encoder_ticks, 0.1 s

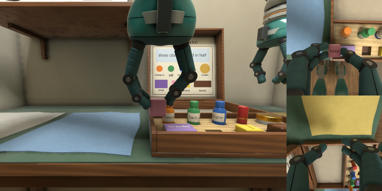R joints 98 87 -45 98 -82 107 37, 513 -359 128, 1 -1 -100, -100 0 -1, 32, tips 0 -25 146, 12 24 147, -12 24 147. L joints 131 39 -73 125 -94 95 23, 388 -25 90, 34 -1 -94, -4 -100 0, 23, tips 0 21 145, 12 -20 147, -12 -19 147. Torso joints 335. Base. Head 0 7. Camera 181 0 118, 99 0 -12, 0 -100 0
3161,3037,1541,3161,1115,3265,2471,32,0,-25,146,12,24,147,-12,24,147,3535,2487,1214,3472,980,3130,2305,23,0,21,145,12,-20,147,-12,-19,147,335,0,0,2048,2047,2126

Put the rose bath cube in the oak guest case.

3159,3037,1540,3161,1115,3263,2470,31,0,-25,146,12,23,147,-12,24,147,3557,2410,1201,3401,981,3122,2315,9,0,10,142,12,-13,144,-12,-10,144,336,0,0,2048,2046,2127
